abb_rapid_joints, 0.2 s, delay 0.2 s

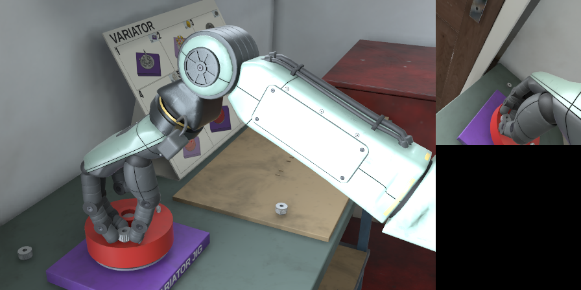R joints 2 7 108 6 -78 -9, 609 26 893, -1 1 -100, 99 14 0, 10, tips 19 42 148, 30 71 150, 7 71 149, -13 49 70. Torso joints 703. Camera 238 451 1278, 44 -79 -43, -88 -48 0
MoveAbsJ [1.7,6.6,107.6,6.3,-77.9,-9.1], vmax, fine, tool0;
g_MoveTo 9.7;
Set_thumb [19.5,42.0,148.3];
Set_index [30.5,70.9,149.6];
Set_middle [7.5,70.7,149.1];
Set_ring [-13.2,49.2,70.3];
Set_torso [703.5];

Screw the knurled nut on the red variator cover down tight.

MoveAbsJ [-0.3,5.9,108.4,1.2,-77.2,-1.9], vmax, fine, tool0;
g_MoveTo 11.9;
Set_thumb [18.7,41.3,148.4];
Set_index [31.2,71.4,149.7];
Set_middle [7.5,71.8,149.2];
Set_ring [-13.2,48.1,71.7];
